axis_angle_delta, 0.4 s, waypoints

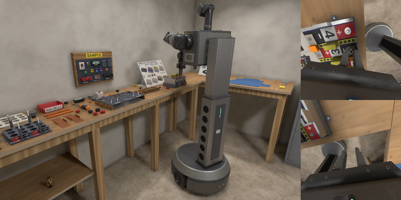R 501 -290 1033, 0 0 -100, 38 -92 0, 27. L 493 -83 978, 0 1 -100, -100 2 0, 14. Base. Camera -1140 1154 1321, 84 -44 -30, -47 -89 0

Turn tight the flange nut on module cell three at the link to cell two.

right position: 0.0 0.1 0.0; rotation: 0.00 0.13 0.99 0.4
left position: 0.0 0.0 0.5; rotation: 0.00 -0.01 1.00 57.0
base: 0.0 0.0 0.0
